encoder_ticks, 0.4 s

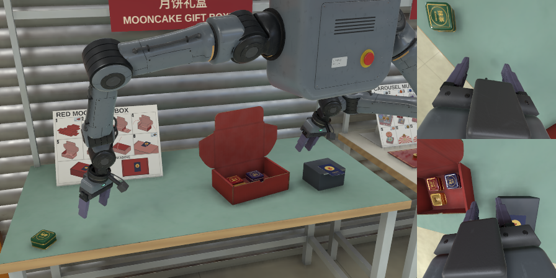R joints -33 32 -11 134 -36 -62 67, 279 -190 149, 39 17 -91, 7 -99 -15, 41. L joints 34 87 -86 92 -24 -15 122, 321 616 90, 26 17 -95, 53 -85 -1, 76. Torso joints 565. Base. Camera -854 798 775, 83 -42 -37, -46 -89 -1
1676,2415,1923,3570,1641,1338,2805,41,2435,3034,1074,3096,1781,1877,3441,76,565,0,0,2048

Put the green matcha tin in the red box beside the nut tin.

1676,2414,1924,3570,1639,1338,2806,41,2418,2981,1094,2834,1792,2042,3429,76,564,0,0,2048
